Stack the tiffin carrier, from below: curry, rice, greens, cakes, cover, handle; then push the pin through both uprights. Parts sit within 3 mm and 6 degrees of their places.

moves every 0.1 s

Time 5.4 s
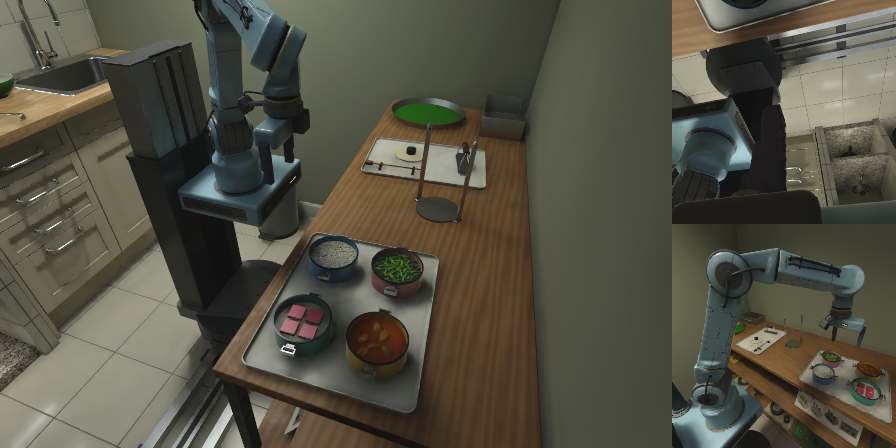C538 R476592415500600500466500406072e438532486

R500500500500500500460
R500496499500502500460
R501490498500504500460
R503488495500506500460
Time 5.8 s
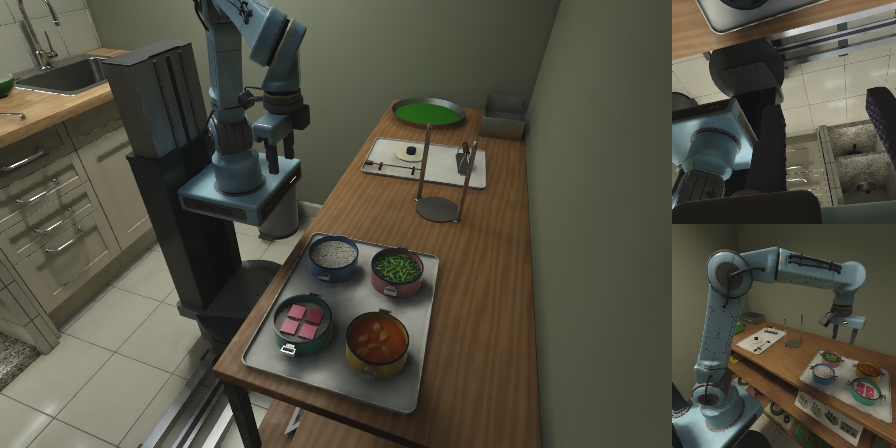C538 R476589414500600500462500407042e438532486

R505490492500506500464
R508496486500508500500
R512503480500511500500
R515512474500515500500
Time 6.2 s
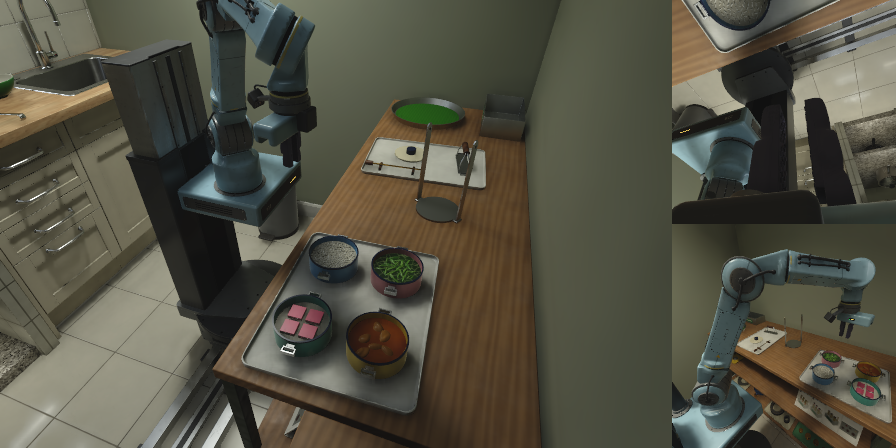C538 R481589407500600500449500414013e442535480

R516517473500517500500
R515520473500519500500
R515522475500519500500
R514523477500519500500
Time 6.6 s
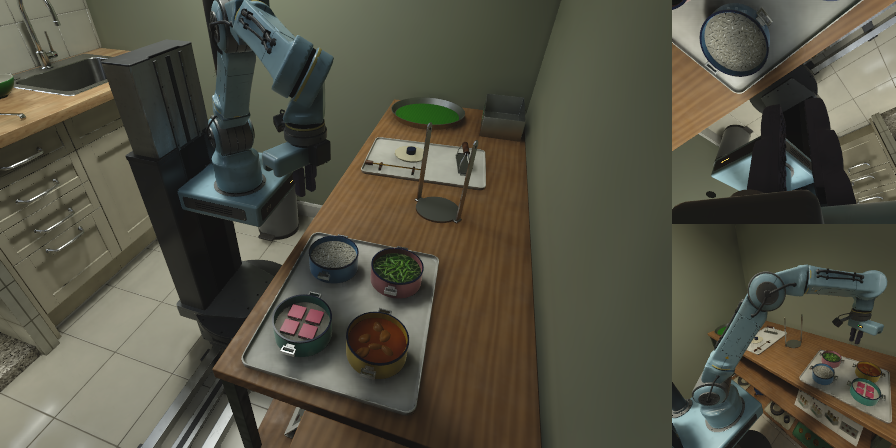C538 R487598395499600500427500432013e450543469

R513523478500519500500
R512523478500518500500
R512524479500518499500
R512524480499519499500
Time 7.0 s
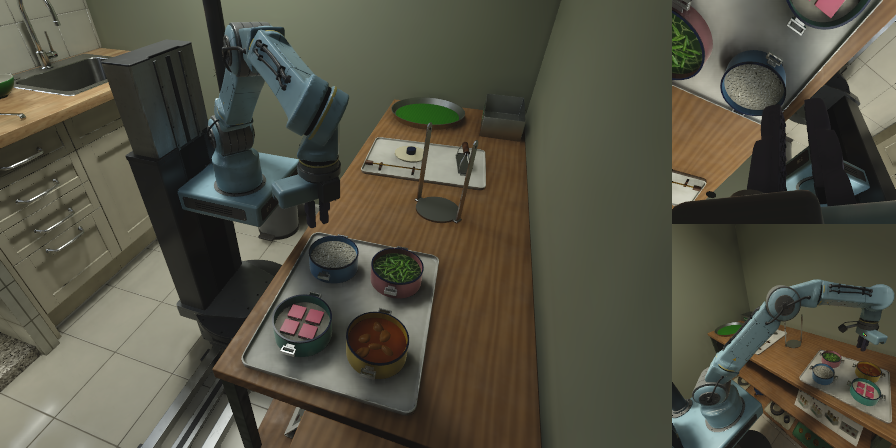C538 R493608386500600500411500455013e456553460

R511524481499519500500
R512525481500519500500
R511526481500518500500
R511527481500518500500
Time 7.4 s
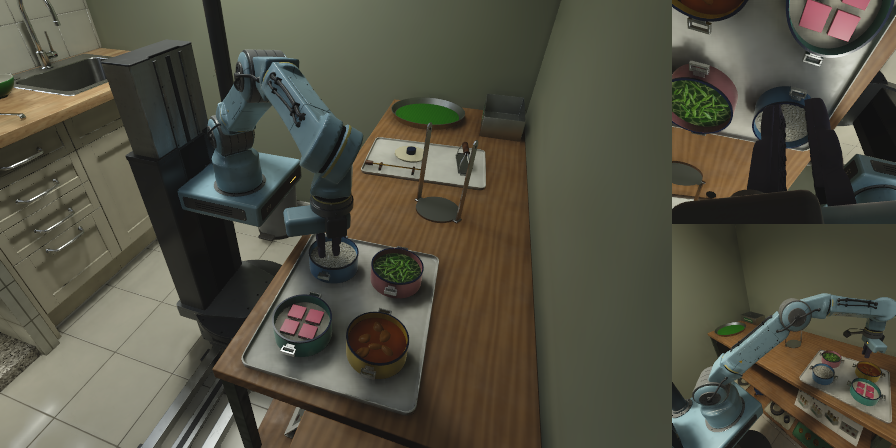C538 R498619377500600500402500482013e463564452

R511527481500518500500
R511530481500519500500
R510532482500519500500
R510532484500518499500
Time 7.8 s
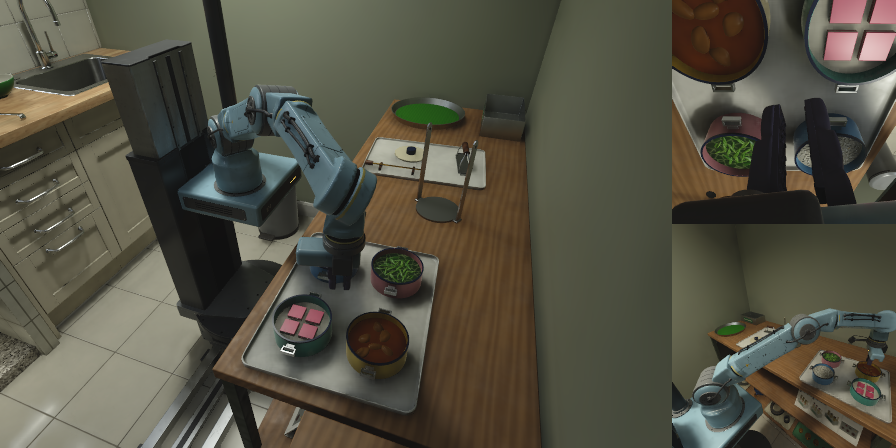C538 R503632369500600500401500511013e468579444

R508534485500517500500
R506530488500514500500
R504523493500510500500
R501513498499506500500
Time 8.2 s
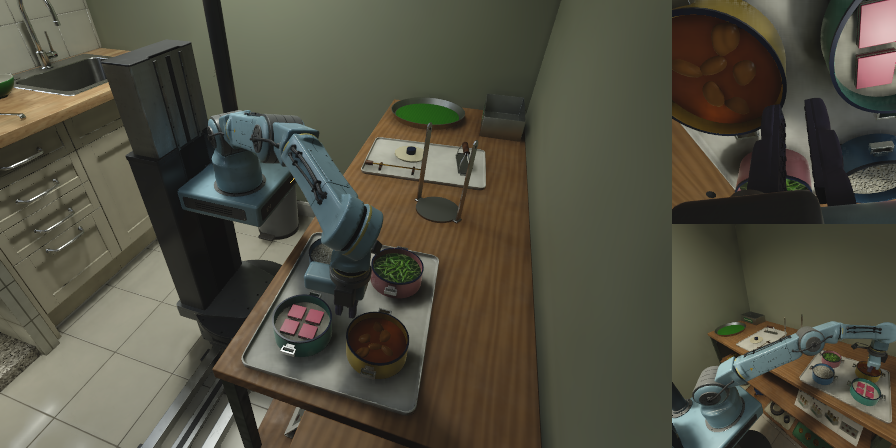C538 R505644365500600500405500530013e470592438

hold
hold
hold
R500501499
R501506498
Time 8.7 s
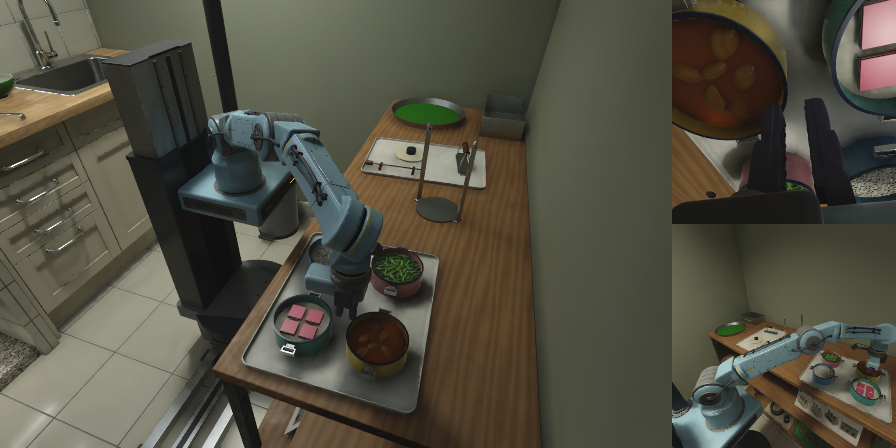C538 R505645365500600500405500531013e470592439

R501512497
R501518497
R501521497
R501519498
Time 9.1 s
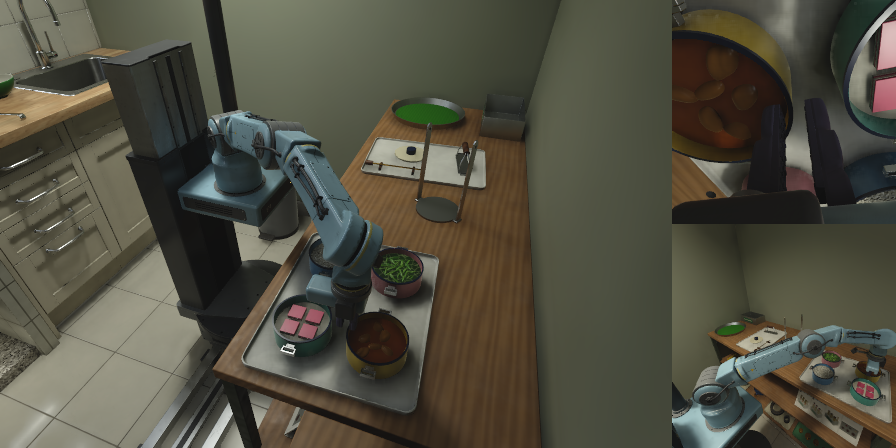C538 R505652364500600500405500531013e470596437

R500516500
R499508501
R498502501
hold
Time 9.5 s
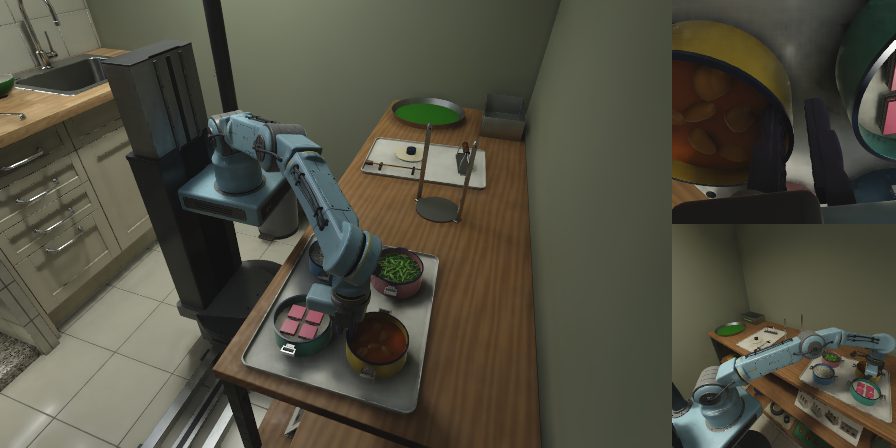C538 R505656364500600500405500530013e471596437

hold
R499500500500500500487
hold
hold
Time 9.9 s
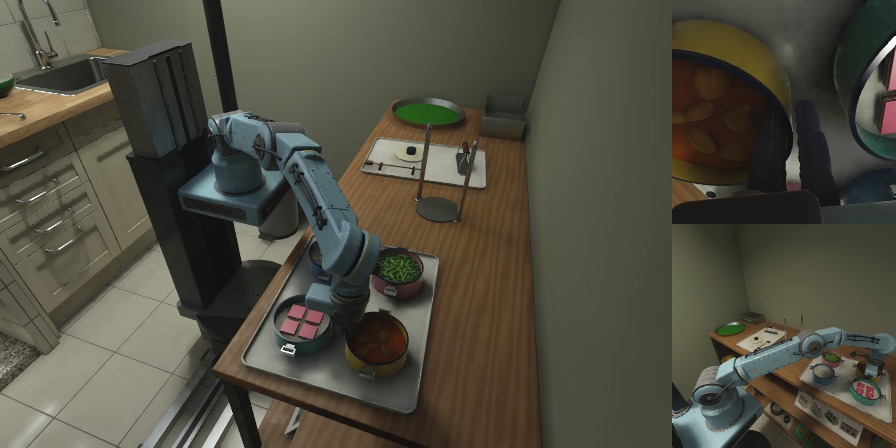C538 R505656364500600500405500530004e471596437

hold
hold
hold
hold
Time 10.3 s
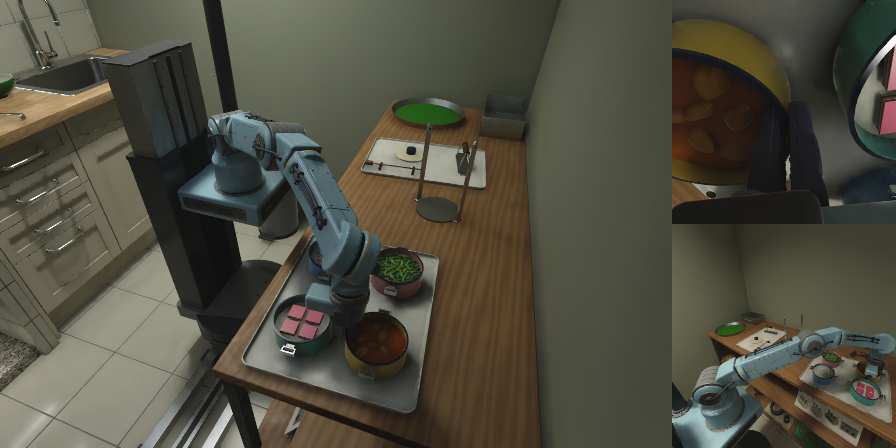C538 R505656364500600500405500530003e471596437

hold
R500499500
R500493500e499494499
R500485500e499487499
R501477500e499481500
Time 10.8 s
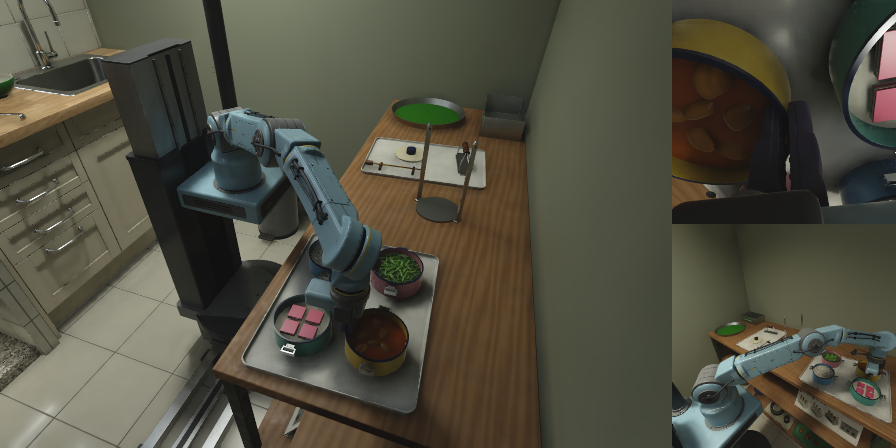C538 R505652364499600500405499531003e470594437

R501475500e499480500
R501478499e499481500
R500481499500500498500e499480500
R500481500e499479500
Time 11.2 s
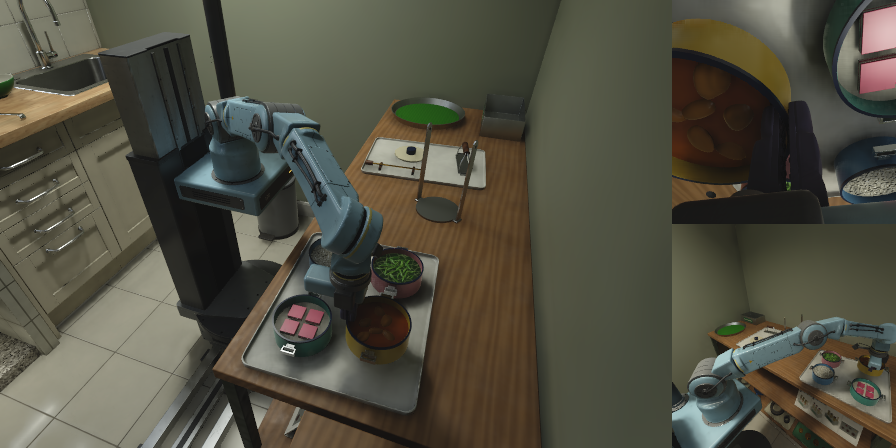C538 R505643364500600500405500530003e470585437

R500481500e500481500
R500481500e500481500
R501481500e500481500
R500481500e499481500
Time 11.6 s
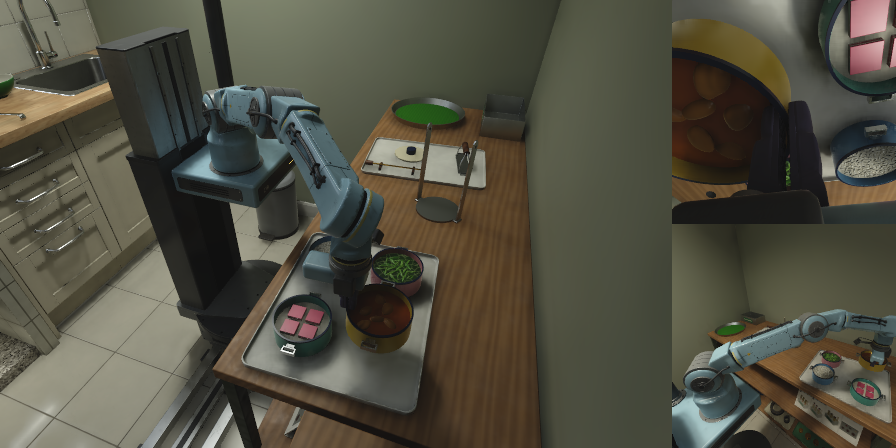C538 R505635364500600500405500530003e470577437

R500482500e499482500
R500484500e499483500
R500484500e500484499
R500486499e500484499
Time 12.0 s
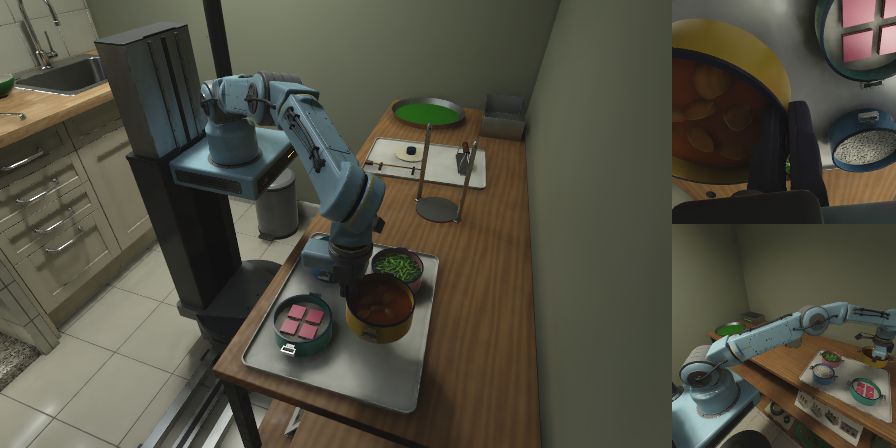C538 R505628364500600500405500530003e470571437

R501491500e500487499
Re501493499
R500499500
hold
hold
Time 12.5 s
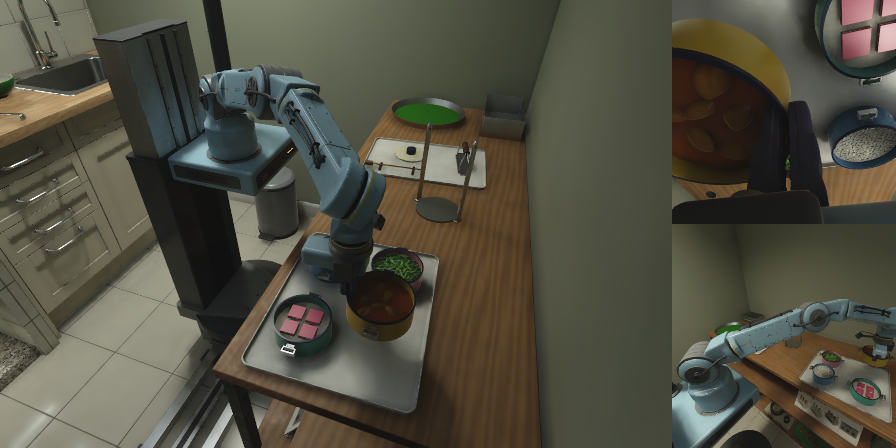C538 R505628364500600500405500530003e470567437

R500491500
R501485500
R503483505499498499500
R506486511499497499500
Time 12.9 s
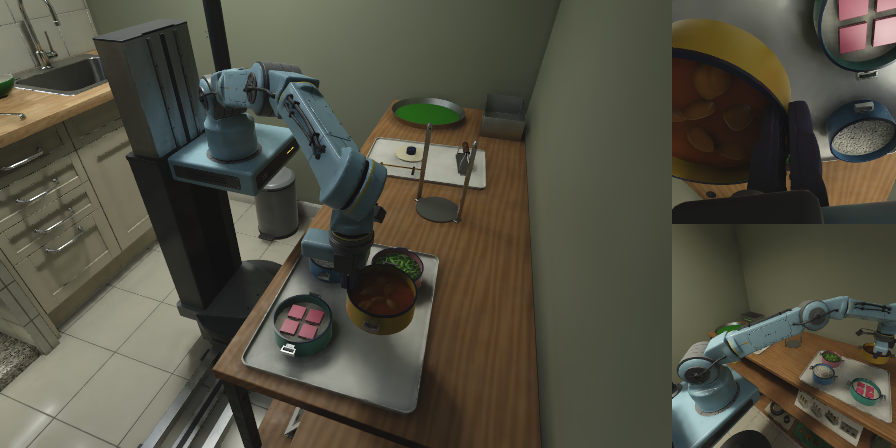C538 R505623365500600500404500529003e471565438

R513483522500495499500
R518481532500492499500
R521479539500490499500
R522479542500489499500
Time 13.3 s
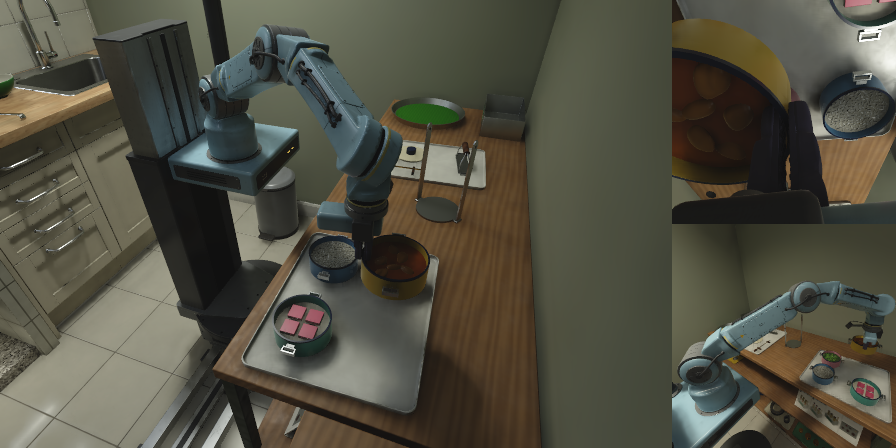C538 R512616378501600500402501518003e474550448

R523480544500489499500
R524481544500489499500
R524482543500488499500
R524483543500487499500
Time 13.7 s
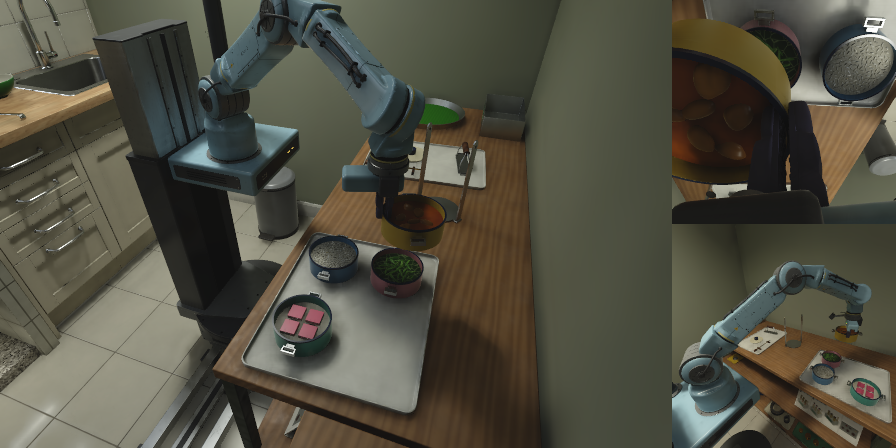C538 R523609397501600500400501500003e477537462

R523483544500487499500
R524482544500487499500
R524483545500486499500
R524484544500486499500
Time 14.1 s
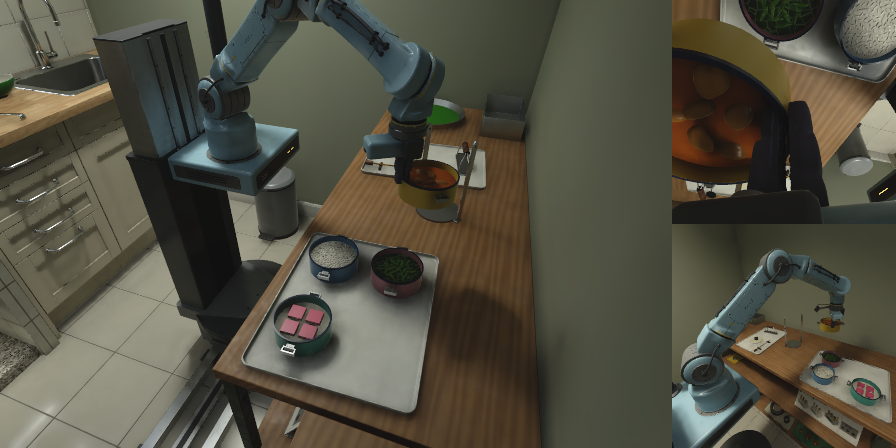C538 R533602416501600500402501480003e479528473

R524484545500487499500
R524484545500487499500
R525485545501487499500
R525486545501487499500e502493517
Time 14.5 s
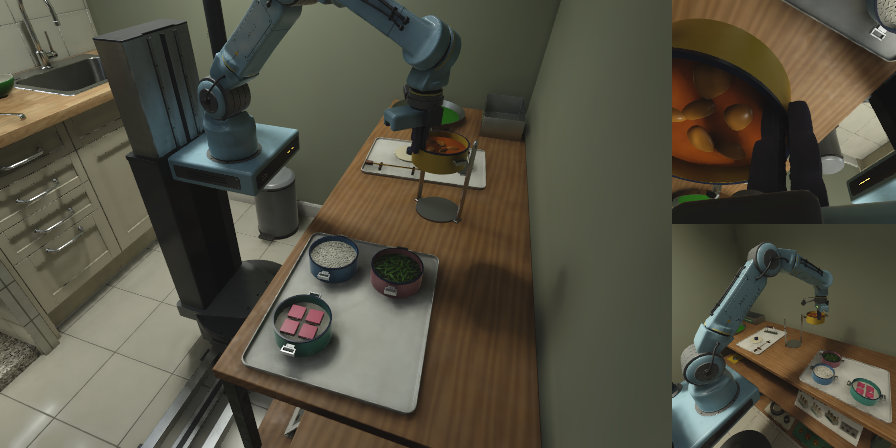C538 R544595436501600500408501460003e480523484

R524488544500488498500e503494516
R524488545500488498500e505495518
R524489546501489499500e507498517
R523492544501490499500e509500516
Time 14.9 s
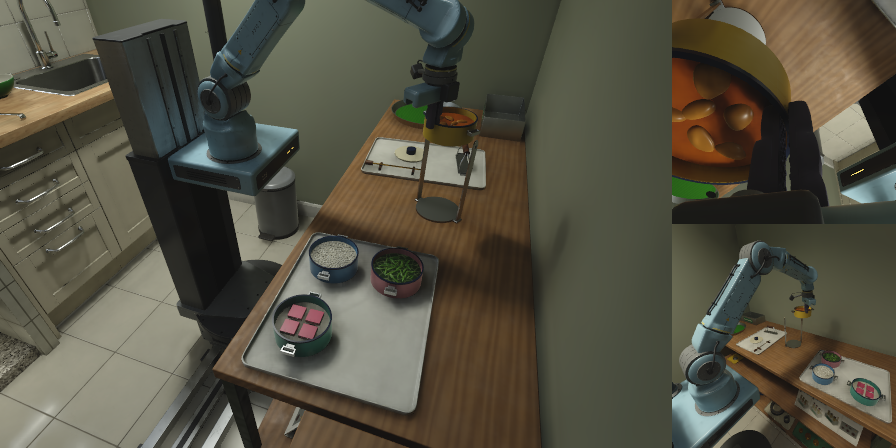C538 R554591456502600501417502444003e482522491

R520497537501491499500e509502513
R515500529501494499500e509502509
R510504518501496499500e506502505
R505505509e504502502
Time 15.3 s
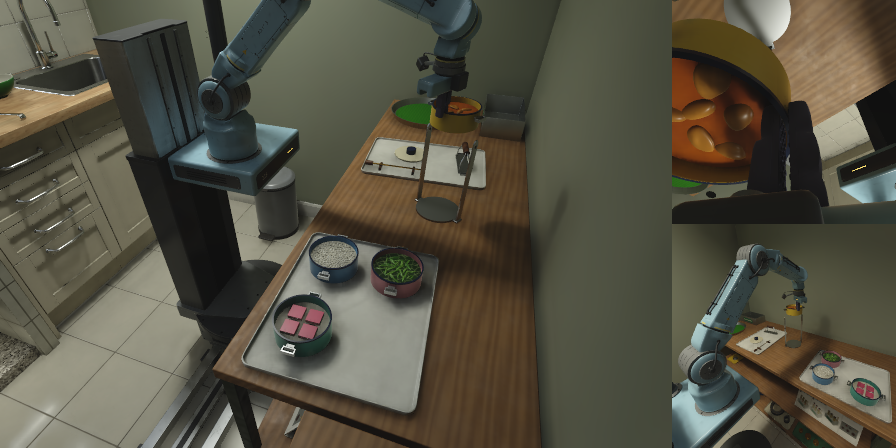C538 R561592469502600501423502436003e486523496

R501503503500499499500e501500500
hold
hold
R500498500
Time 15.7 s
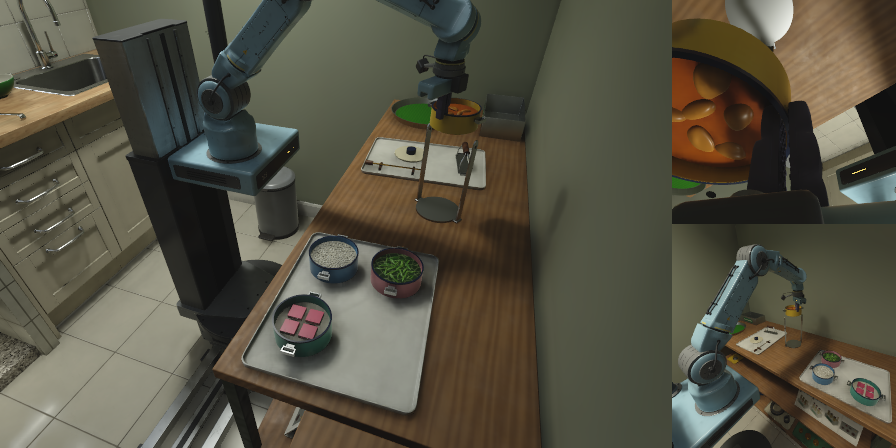C538 R562593470502600501424502435003e486523497

R500499500501500500500
R500503500
R500510500
R500516500501499500500
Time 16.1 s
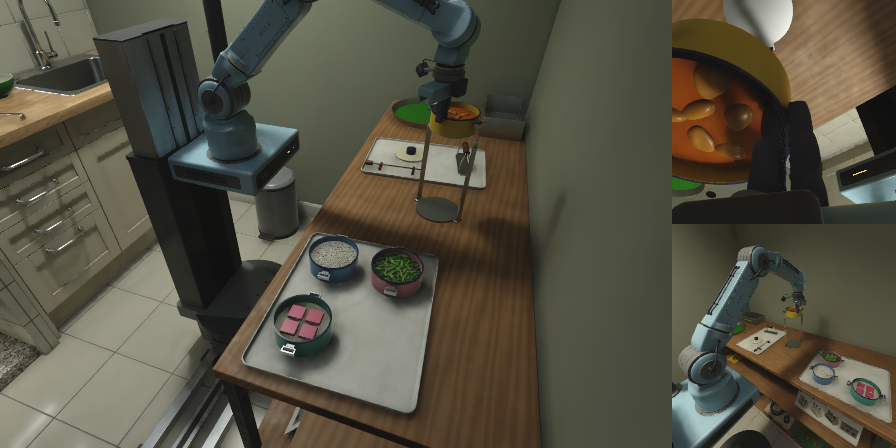C538 R562596470502600501424502435003e487524496

R501519499
R501517499
R500512500
R500505500
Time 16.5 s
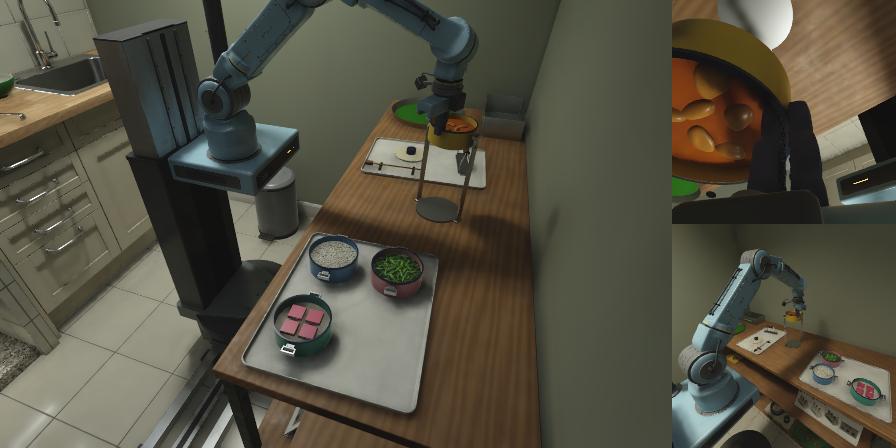C538 R562603470501600502424502435003e489526495

R500501500
hold
hold
R500498500500499500500
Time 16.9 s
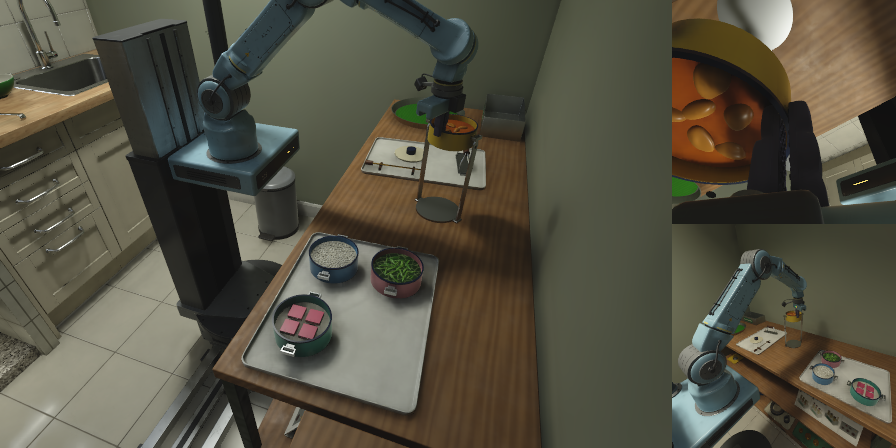C538 R562603470501600502424502434003e489526495

R500499499499499500500
R500501499
R500502500
R500503500
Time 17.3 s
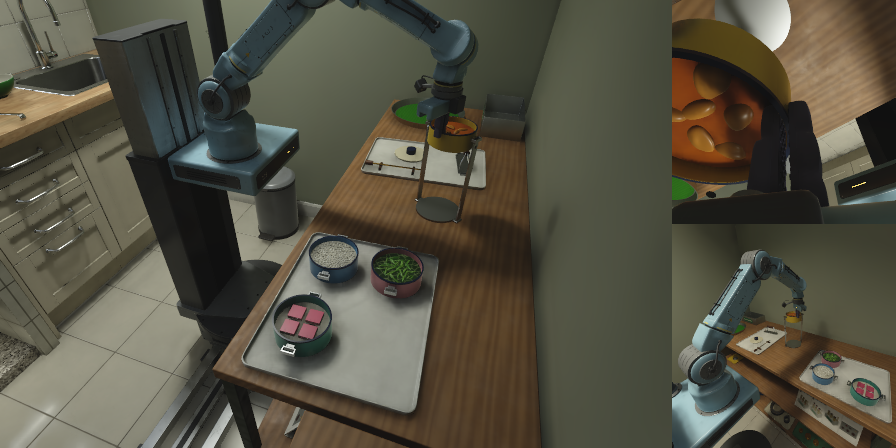C538 R562604469501600500425501434003e490526495

R500503501
hold
R500499500
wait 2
R500504500
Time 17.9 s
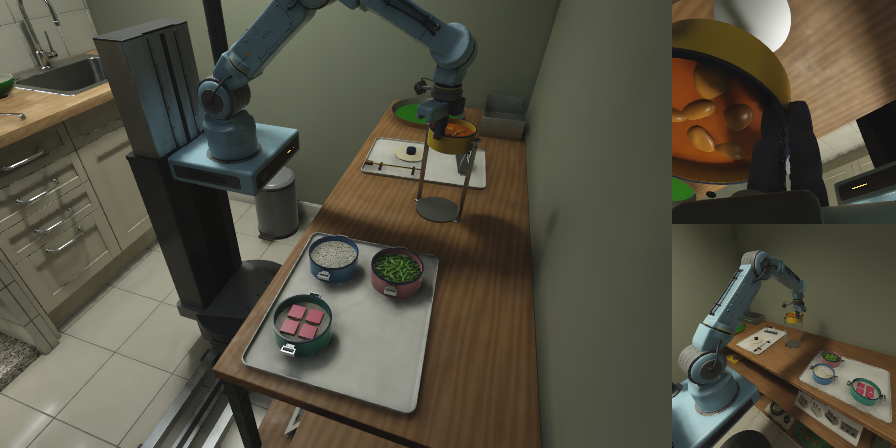C538 R562605469501600500425501434003e490527495

R500510500
R500519501
R500525501
R500533500
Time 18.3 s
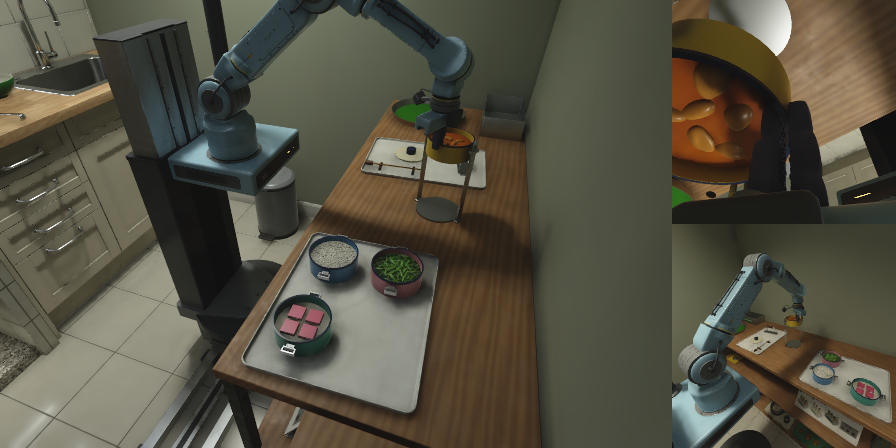C538 R562614470501600500425501434003e492529494

R500539500
R500541500
R499540501
R499541501
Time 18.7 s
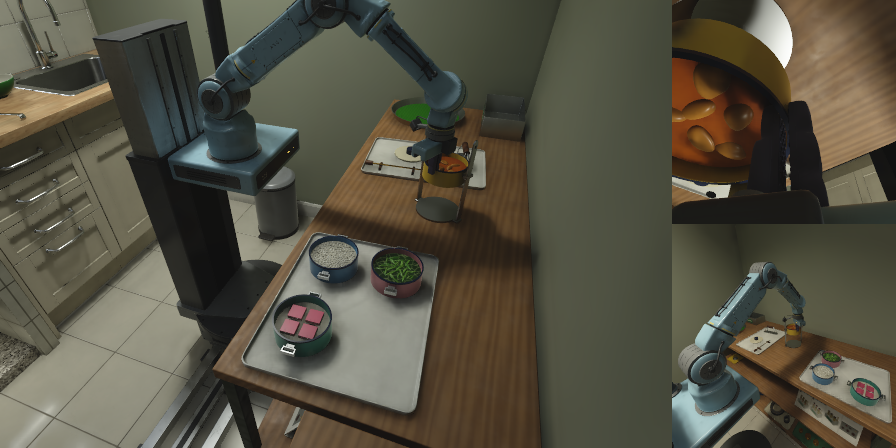C538 R562632470501600500425501434003e498537492

R500540500
R500538500
R500534500
R500523500
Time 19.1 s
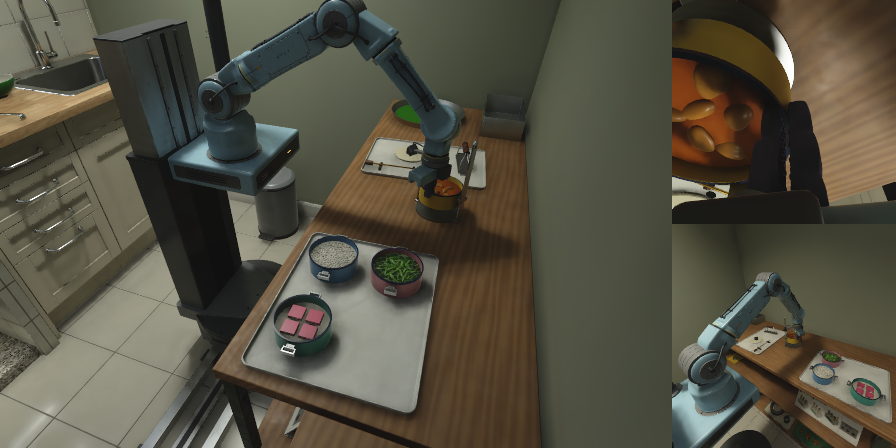C538 R562650470500600501425501434003e503546490

R499514501
R499510501
R500507500
R500503500
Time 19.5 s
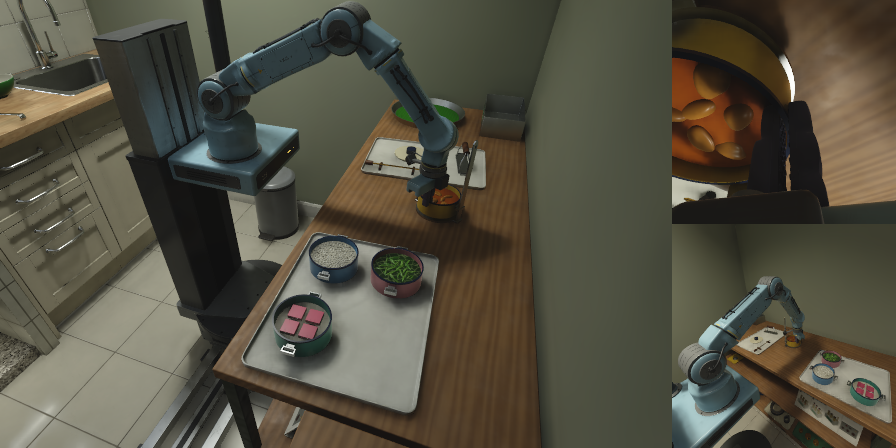C538 R562655470501600500425501434003e505549490

R500500500
R500499500501500500500
hold
hold
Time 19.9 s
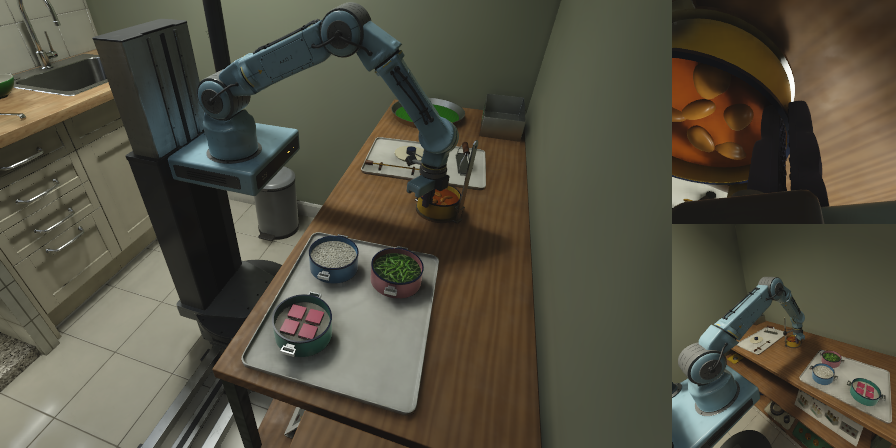C538 R562656470500600501425501434003e505550489

R500500500500500500510
R500500500500500500508
hold
hold
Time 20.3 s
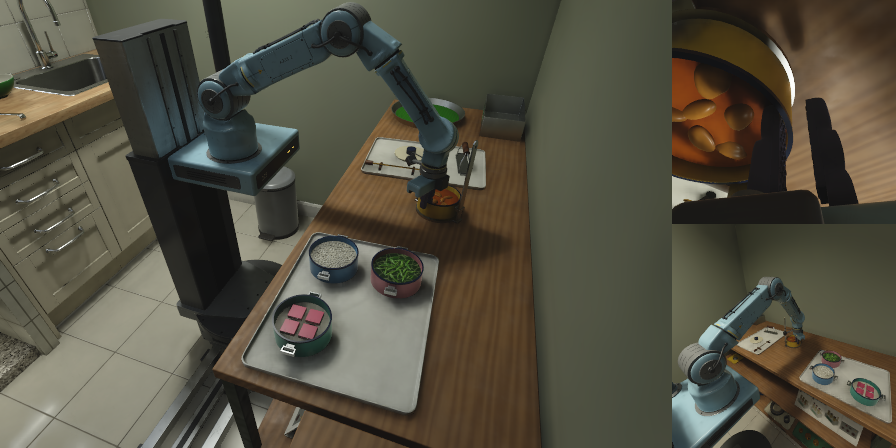C538 R562656470500600501425501434014e505550489

hold
hold
R501493501
R501486501
R499484499
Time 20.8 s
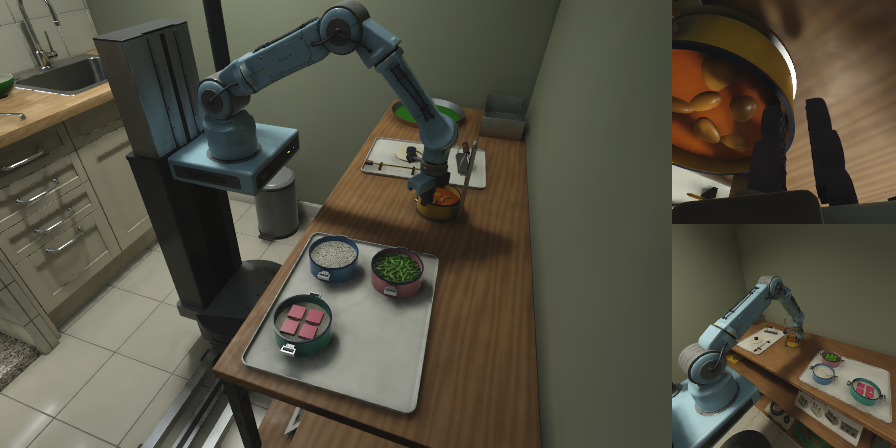C538 R562653470501600501425501434014e504548490

R494487496500502500500
R486487489500506500500
R476487482500509500500
R466487475500512500500
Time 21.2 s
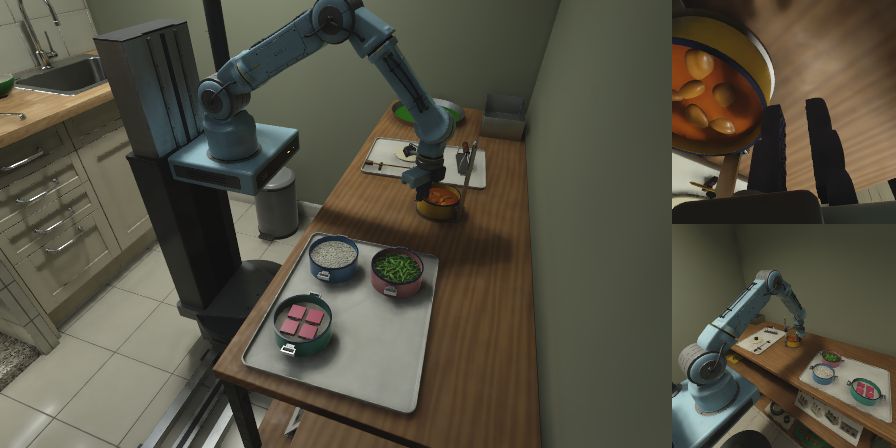C538 R556647465501600501420501440014e500542488

R459488472500515500500
R457490472500516501500
R456492472500517501500
R456495473500518500500
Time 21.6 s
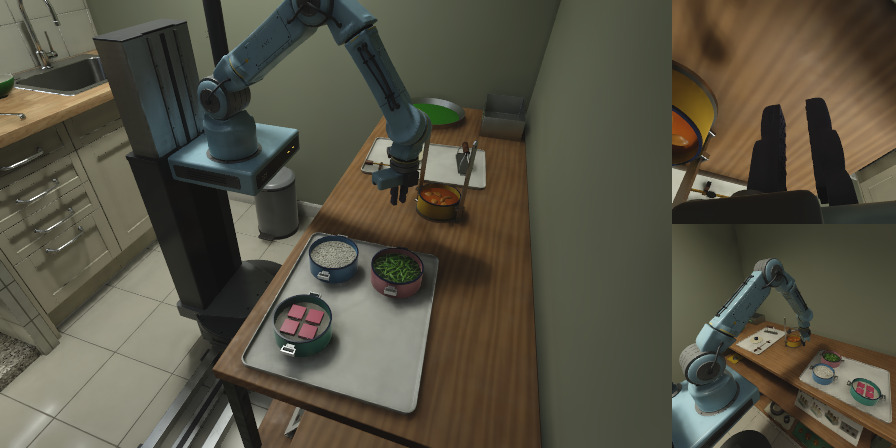C538 R538642453501600500408501461014e490533483

R456496474500518500500
R457497474500518501500
R457498474500518501500
R455500474500518500500e478492484
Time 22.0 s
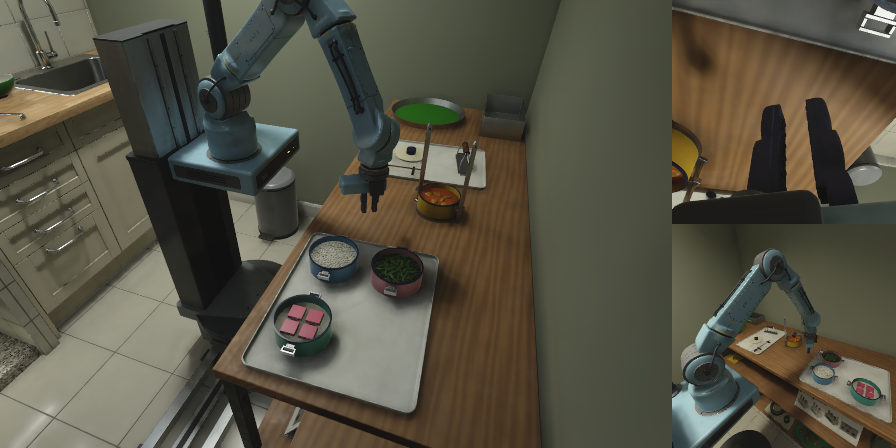C538 R518641441500600500401500488014e481528478

R454501474500518500500e478493483
R455502474500518500500e481496483
R455504475500517501500e482498483
R457507477500515501500
